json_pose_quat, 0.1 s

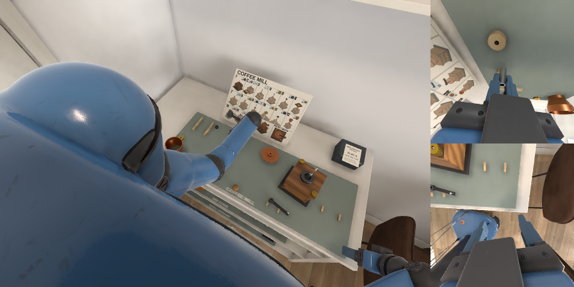R 415 -292 173, 23 11 -97, 43 -90 0, 69. L 584 378 68, 3 45 -89, -100 6 0, 14. Base. Camera 82 47 882, 40 37 -84, 67 -74 0
{"right": {"position": [0.415, -0.292, 0.173], "rotation": [0.030, -0.968, -0.216, -0.128], "gripper": 0.069}, "left": {"position": [0.584, 0.378, 0.068], "rotation": [0.169, -0.668, 0.707, 0.160], "gripper": 0.014}, "base": [0.000, 0.000, 0.000]}

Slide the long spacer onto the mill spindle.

{"left": {"position": [0.583, 0.378, 0.071], "gripper": 0.010}}
